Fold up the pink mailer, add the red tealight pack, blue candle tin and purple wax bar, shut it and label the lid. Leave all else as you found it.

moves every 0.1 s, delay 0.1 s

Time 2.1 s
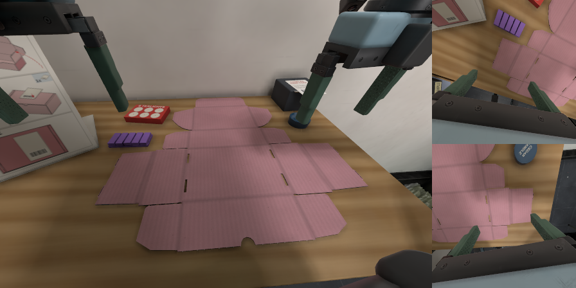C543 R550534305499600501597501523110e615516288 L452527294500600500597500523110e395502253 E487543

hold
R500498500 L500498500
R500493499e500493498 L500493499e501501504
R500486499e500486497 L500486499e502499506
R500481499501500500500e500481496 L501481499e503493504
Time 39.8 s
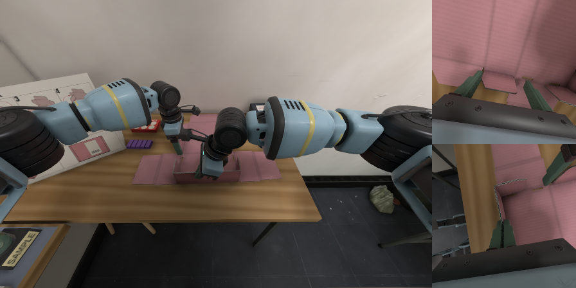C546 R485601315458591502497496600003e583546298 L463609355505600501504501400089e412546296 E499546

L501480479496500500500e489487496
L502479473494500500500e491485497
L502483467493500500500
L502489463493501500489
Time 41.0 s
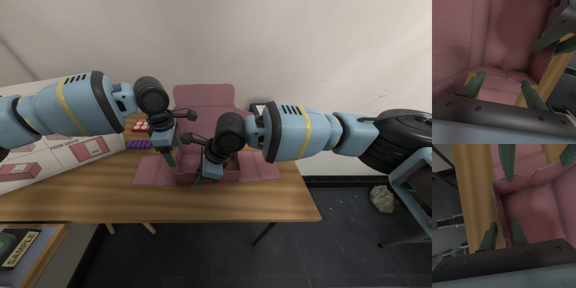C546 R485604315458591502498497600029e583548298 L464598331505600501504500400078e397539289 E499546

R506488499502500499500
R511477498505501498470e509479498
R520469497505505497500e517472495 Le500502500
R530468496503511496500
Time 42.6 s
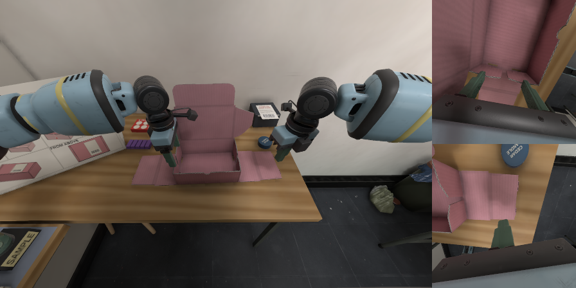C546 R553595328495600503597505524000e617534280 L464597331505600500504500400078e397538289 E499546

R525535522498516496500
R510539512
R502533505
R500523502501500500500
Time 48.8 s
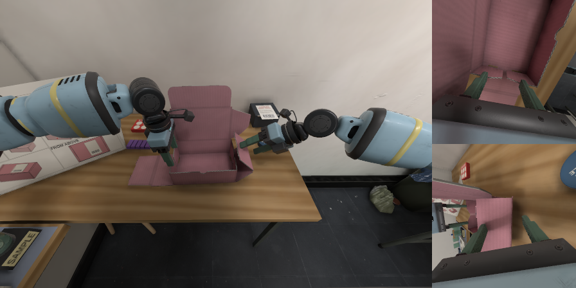C546 R526594338429567522570566528074e622550276 L462598331506600501504501400068e395539288 E499546

R470504493508501499500
R475506498505503495490
R483509502503505488500
R490508504502506488500
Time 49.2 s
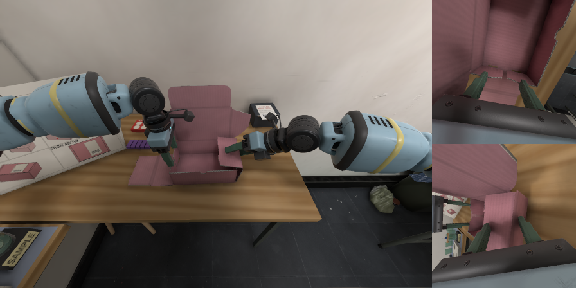C546 R513595335431565532573560534056e617548281 L462598331506600501504501400068e395539288 E499546

R496505504501504493500
hold
hold
R500508504500505490494e488491509
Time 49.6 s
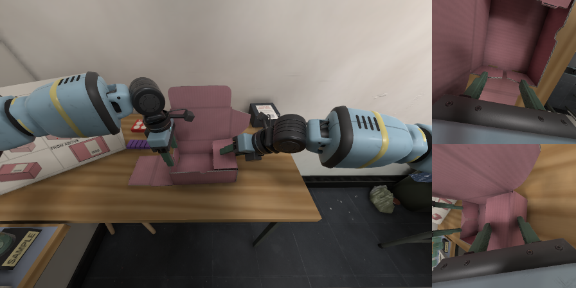C546 R511596336441572537581550531056e612546285 L462598331506600501504501400068e395539288 E499546

R500514505500510480500
R500516506501513476500
R500518505501513476500
R500518504501512477500
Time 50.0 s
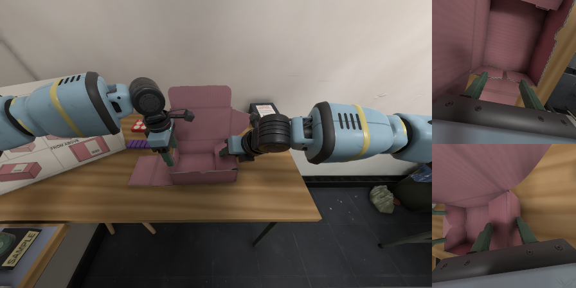C546 R511601337465583543594529520050e602542291 L462598331506600501504501400068e395539288 E499546

R501517504501511479500e457493516
R505515503500507487500e476496508
R509513502500502496491
R512509502
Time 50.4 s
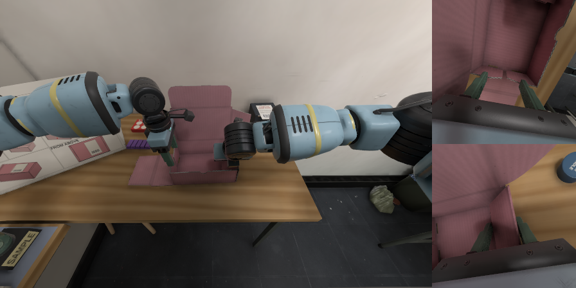C546 R511608338496588547600501505051e586540298 L462598331506600501504501400068e395539288 E499546

R511504501
R510503502500501499491
R508503502
R506502503500500500491
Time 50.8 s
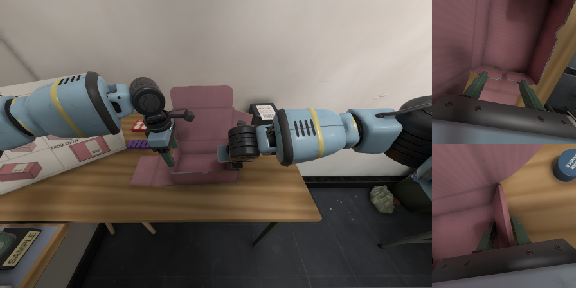C546 R514610338497588547600501505036e589541297 L463598331507600501504501400069e395539288 E499546

hold
R505502503501500500491
hold
R502502502500500500491
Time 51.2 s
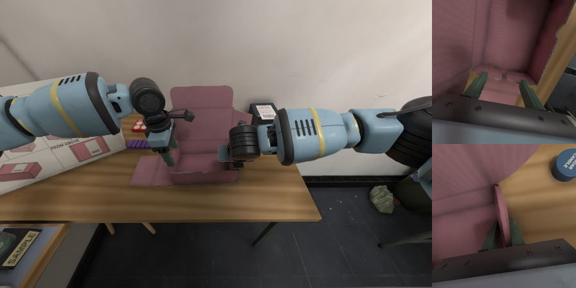C546 R515610338497588547600501505020e589541297 L462598331506600501504501400069e395539288 E499546

hold
R500501502501499500493
hold
R498501502500499501495
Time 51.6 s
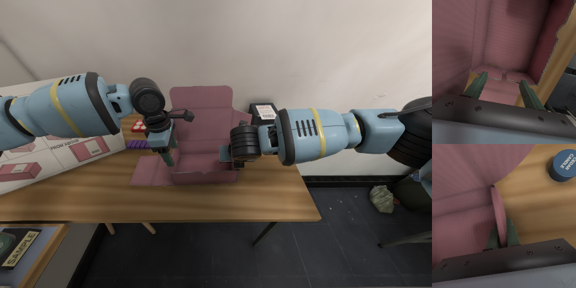C546 R516610338497588547600500505011e589541297 L462598331506600501504501400069e395539288 E499546

hold
hold
L499511499
R497501501500500500497 L498501495500499500500
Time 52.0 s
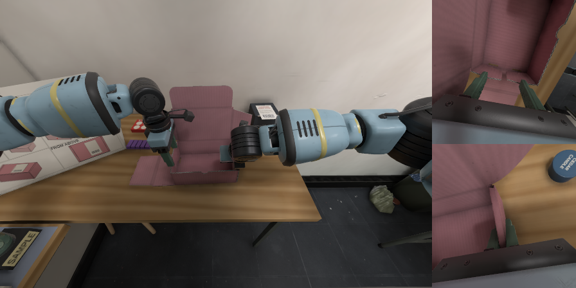C546 R516610338497588547600501505009e589541297 L462598331506600501505501400069e395539288 E499546

R497501501500500500497 L495491491502496499491
R499501501500500500497 L487484489502486498500
R500501500500500501497 L478483489500475499500e478488484
R500501500500500501497 L472490491498469500491
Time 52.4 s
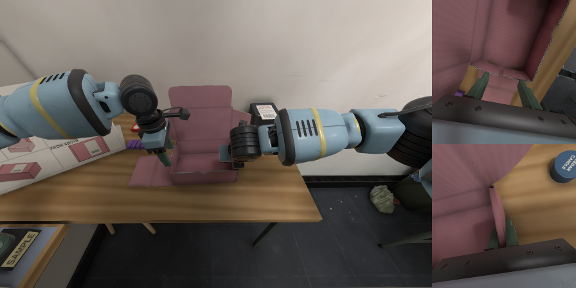C546 R516610338497588547600500505008e589541296 L459594327507600504515503401060e390538285 E499546

R500501500500500500497 L470497494496467501500
R500501500500500500497 L469501495496466501491
R500501500500500500497 L468502495496466501500
R500501500500500500497 L468505497497466501491e483500484
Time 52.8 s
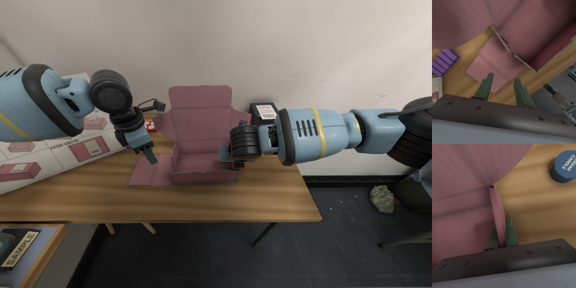C546 R516610338497588547600501505008e589541296 L446592324504600503560499420042e382536278 E499546

R500501500500500500497 L468508500497466501500e485501485
R500501500500500501497 L467511503498466501491e486504486
Re500499500 L466515505499466501500e488506487
L466520507499467502491e490507489
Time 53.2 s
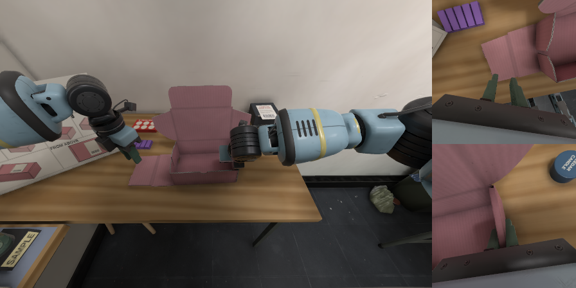C546 R516609338497588547600501505008e590540296 L432594324502600500592498461024e375536271 E499546

R500502500 L468525508499470502500
R500506500 L478535506499480501493
R500511500 L489538506501491500500
R500512500 L497533504501498500497
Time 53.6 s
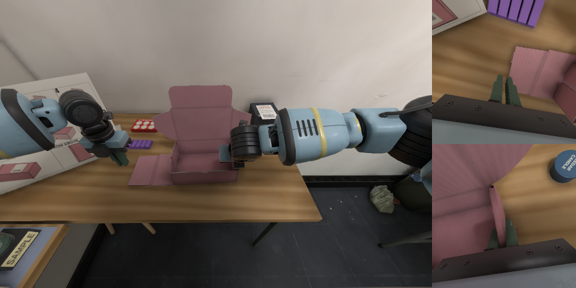C546 R516610338497588547600501505008e589540296 L419606327500600499600500503006e371541268 E499546

L500523502
L500513502
hold
hold
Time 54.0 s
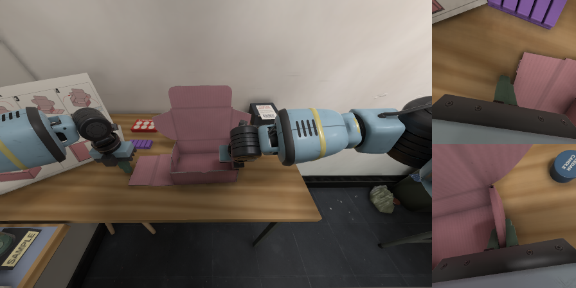C546 R515610338497588548600501505008e589541297 L418616327500600500600500505000e372545268 E499546

R500512500499500501500 L502503500
R500512500499500503500 L505502499
L509501499500500498500
L511501501500500494500
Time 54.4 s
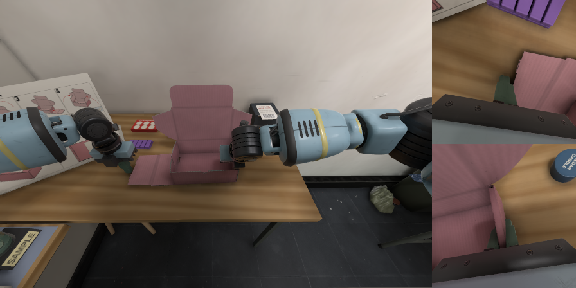C546 R516610338495588548600503505008e590541297 L419616327500600500600500505000e372545269 E499546

L508500502500500484500e491502488
R500512500499499500500 L506498501501500475500e484505478
R499512500499499498500 L506496501501500471500e484511476
L507494501501500470500e487510479
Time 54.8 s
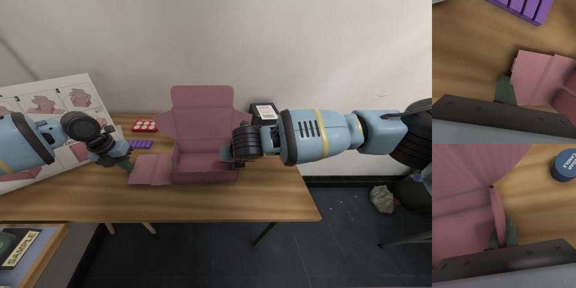C546 R516610338495588548600503505008e591541296 L422616327527596501596473505000e369547264 E499546

R500512500499500499500 L508490502502500474500e490509482
L510487502502500479500e494507489
L513483502501500487500
L514482502500500494500
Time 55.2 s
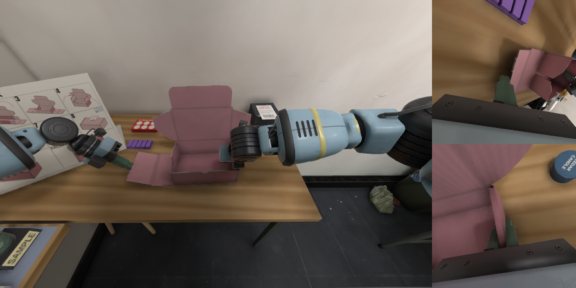C546 R516610338497588548600501505008e589541297 L425611327559581503581441505000e364551256 E499546

L509488502
hold
L501501501
hold
L502500501500500500540
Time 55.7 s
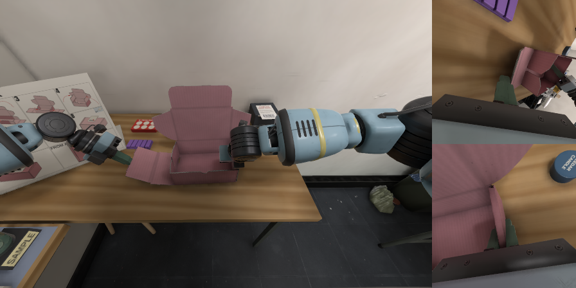C546 R516610338497588548600501505008e589541297 L428606327561579504579439504000e364550257 E499546

L509492502501500499540
L518483503503501497540
L525481505510501495540
L528484507516501494540
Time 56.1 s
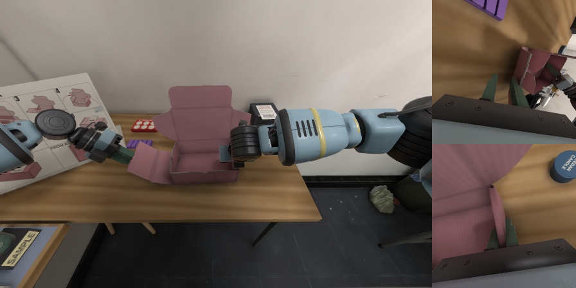C546 R516610338497588548600501505008e589541297 L432602328563577505577437503034e364550257 E499546

L531488509517501496527
L531493510515500498511
L533496509513500499500
L532500507512500500500e507498512
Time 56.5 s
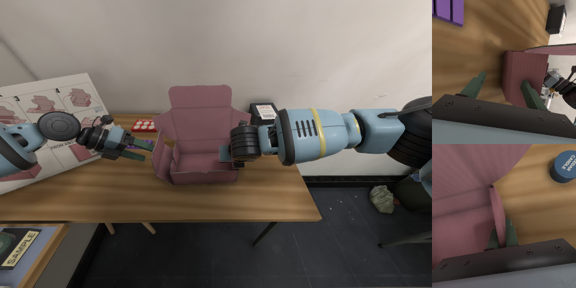C546 R516610338497588548600501505008e589541297 L445596331568570522573433486075e364550257 E499546

L531503500511500501500
L530504495510500501491
L528505496507500502500
L525506500505499504491
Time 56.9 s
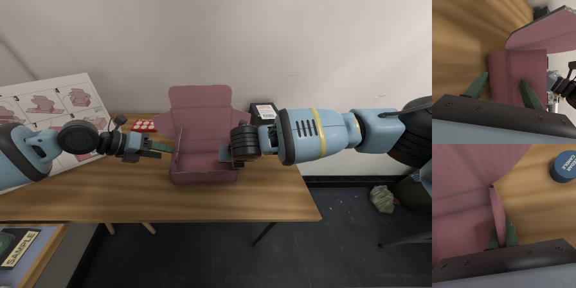C546 R516609338497588548600501505008e589540297 L459596331568565534573437475065e366550260 E499546

L520508503502496509500
L512510506500493513500
L505507506500495510500
L501503504500497505500
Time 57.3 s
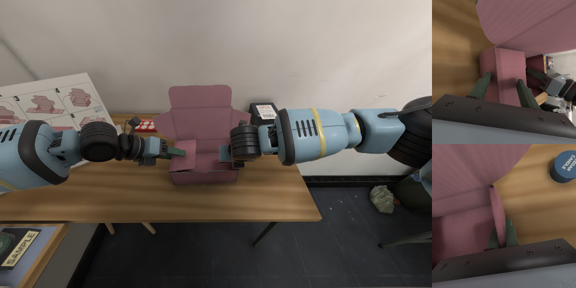C546 R516610338497588548600501505008e589541297 L467598332558571540581447476056e372549268 E499546

L500503503
hold
hold
L499508504499495509494
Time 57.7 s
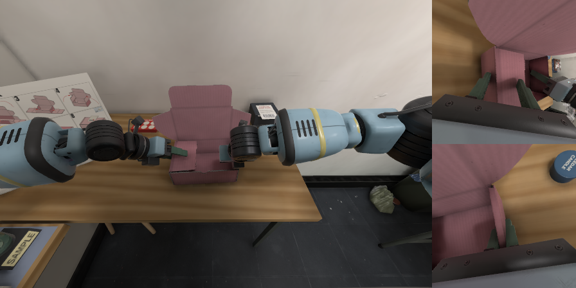C546 R516610338497588548600501505008e589541297 L467598332554573542584451478056e373548270 E499546

L498514506498489519500
L499516507498487524500e531490531
L499518506498487525500e539489534
L498518505499487524500
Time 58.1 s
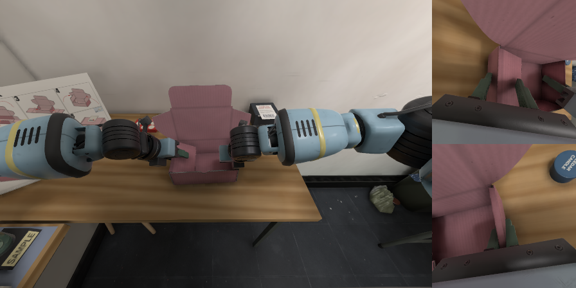C546 R516610338497588548600501505008e589541297 L467603333530584546595471490051e381546278 E499546

L497519504499488521500
L494515503499493513500
L491513501499498505491
L488509500
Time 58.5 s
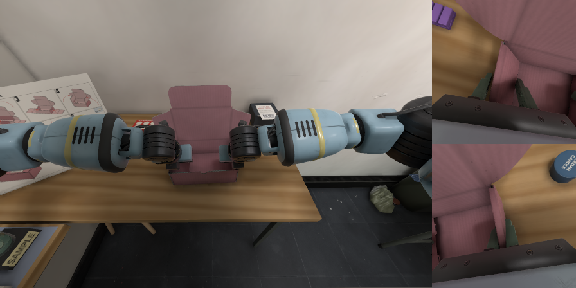C546 R515610338497588548600501505008e589541297 L466610335498588547600500506051e395545288 E499546

L489505500
L493501501500500500491
hold
L494502502500499501491
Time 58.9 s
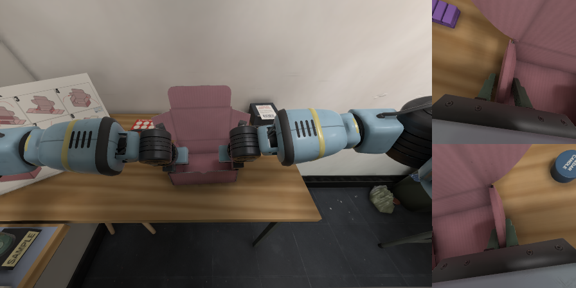C546 R515610338497588548600501505008e589541297 L463612334498588547600499505035e392546287 E499546

hold
L495502502500500501491
hold
L495502502499499502491
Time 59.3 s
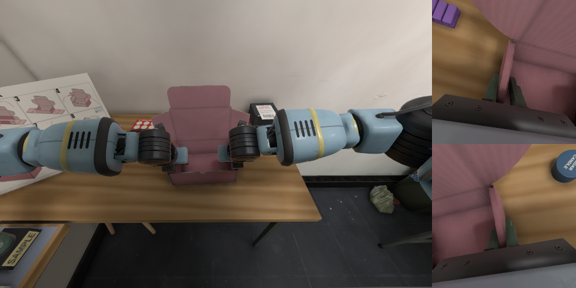C546 R515610338497588548600501505008e588541297 L463612334499588547600499505021e392546287 E499546

hold
L498503502500500501493
hold
L500502501500500500496
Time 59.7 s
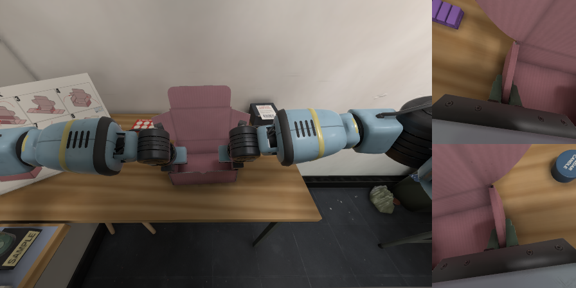C546 R515610338497588548600501505008e589541297 L462612334498588547600500506009e392546287 E499546

hold
hold
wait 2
R501513500499499500506 L500509501500500500506
R500515500 L499516500
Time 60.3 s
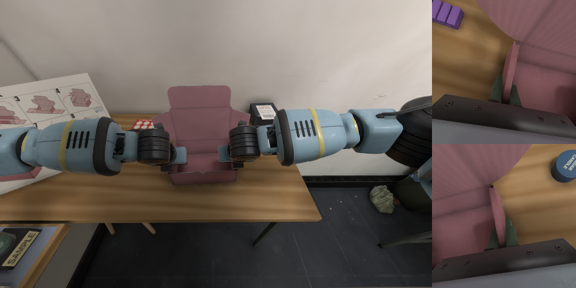C546 R515610338497588548600501505008e589541297 L462612334497588547600500506009e392546287 E499546

R500519500 L499521500
R500523499499499500506 L499522500499500500506e502507501
R500525500 L499524500
R500526500501499500506 L499526501
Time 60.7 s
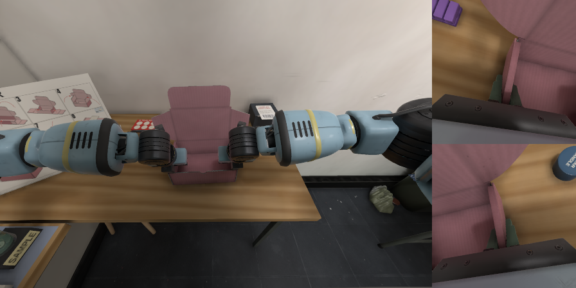C545 R515611339497589546600501505010e588542298 L462613335498589545600500506010e392547287 E499546

R500525501
L499525502
hold
hold
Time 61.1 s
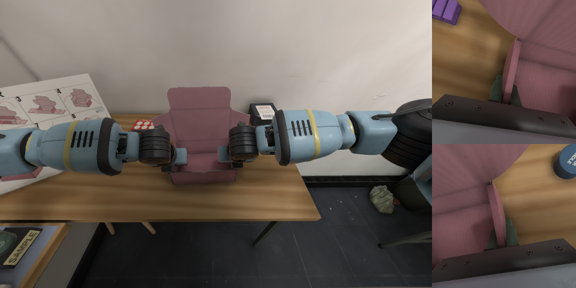C545 R515612339497589545600501505009e588542298 L462614335498590544600500506009e392547288 E499546

hold
R500523502503499500490 L499524502503500500490
R500517502 L499518503
R500511503503499500526 L499512503503500501526
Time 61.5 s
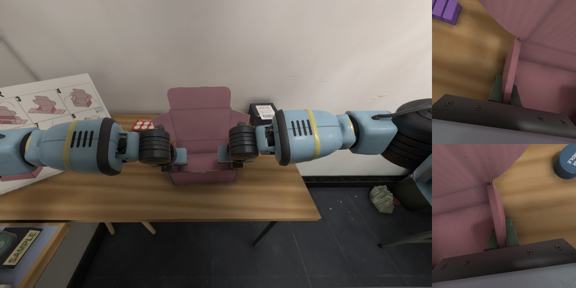C545 R515612339497589545600501505009e588542298 L462614334498590544600500506009e392547288 E499546

R500505503 L499506503
R500500502 L499501503503500500500
R500495501e502494499 L499496501
R500489498e502490499 L500489498
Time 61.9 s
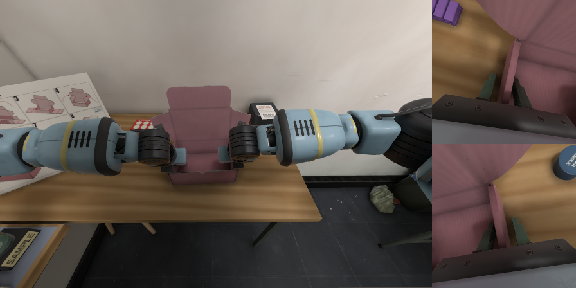C546 R515611337497589545600501506035e589542297 L462613333497589545600500506035e392546286 E499546

R500477492e506484497 L501478492501500500500
R501472488500500500500 L501472488499500500500
R501480492499500500500 L501481492
L500496497
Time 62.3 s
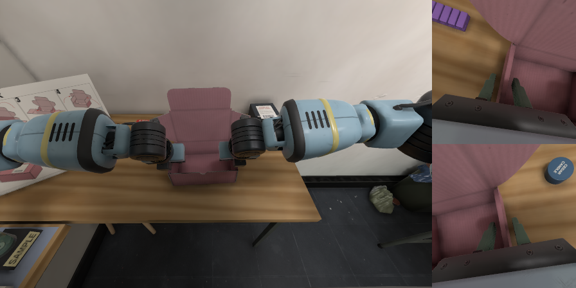C546 R515602334497589546600501506035e590537296 L462604330497589545600500506035e390543286 E499546

hold
hold
hold
hold
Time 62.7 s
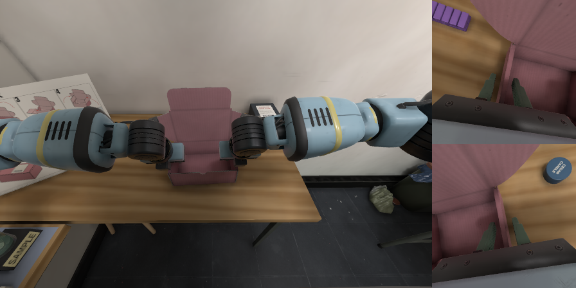C546 R515602334497589546600501506035e591536296 L462604330497589545600500506035e390542285 E499546

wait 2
L501501499
hold
L500500500
hold
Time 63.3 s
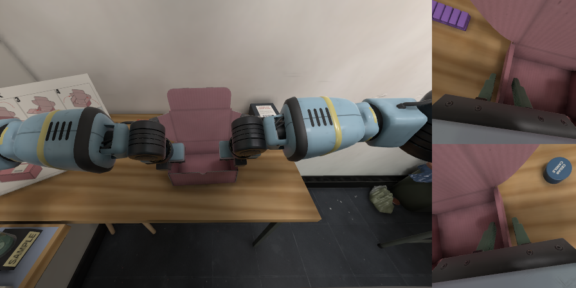C546 R515602334497589546600501506035e591536296 L462604330497589545600500506035e390542285 E499546

R501490495497500500500 L499490495498500500500
R503471485492500500500 L498473486494500499500
R512461476489501499500 L491463484490505500540e488477490
R526464470487501499500e525478485 L479465488487512502540
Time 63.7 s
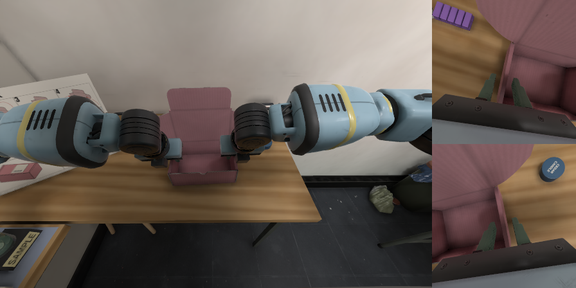C546 R516593329497592539600501506035e592533295 L461596326498592540600500505035e389539284 E499546

R539473467487501499500 L469473496488520504540
R547480466490501500500 L462482505491526504540
R552486465491501500500 L459489510493529505531
R553487465492501499500e546498463 L458490512494531505500
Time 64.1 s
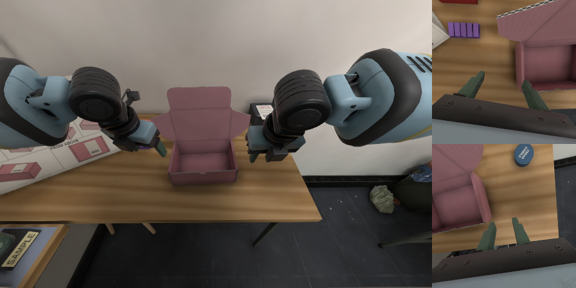C546 R534582315497597524600502505035e607526286 L447585325503597524596504472088e379532275 E499546

R553487465492501499500e543499459 L458490511494531505500
R553487465491501499500e541504456 L457490511495531505500
R553488466491501499500e539509453 L458490512495531505500
R553488466491501499500e535510450 L458489512495531505500
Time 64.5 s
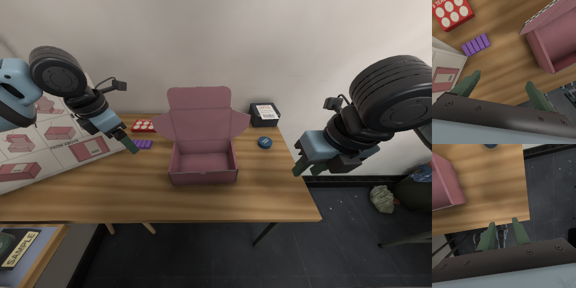C546 R557576300498599512600501503035e627526268 L428580331505599514572506431097e373533268 E499546

R548489468492501499500 L458489511494530505500
R540490473494501499500 L458490511495530505500
R528493482495501500500 L462491511495528504500
R513498491 L468493509496523504500e504494504
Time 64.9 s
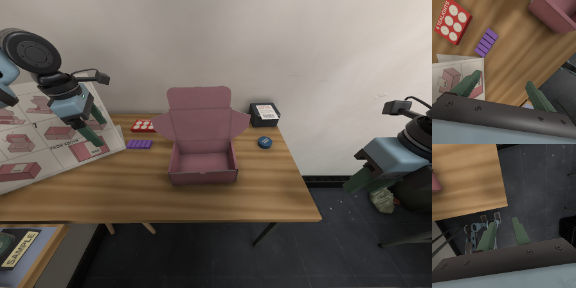C546 R574571288499600503600501502035e639531247 L411576335503600505539503408097e371532267 E499546

L479496506498516503500
L491499503499507502500
L498500501
hold
